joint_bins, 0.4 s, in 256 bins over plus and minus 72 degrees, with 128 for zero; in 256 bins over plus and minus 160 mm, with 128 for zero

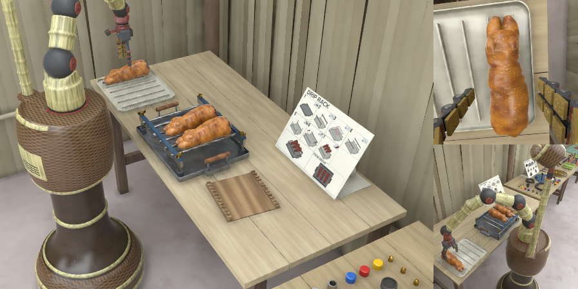R joints -27 33 31 74 0 43 51, 616 293 127, -1 -1 -100, 41 91 -1, 98. Torso joints 282. Base. Camera -1076 -1767 1462, 62 53 -58, 65 -76 0

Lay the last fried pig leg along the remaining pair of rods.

128 135 131 125 128 120 128 190 128 128 128 128
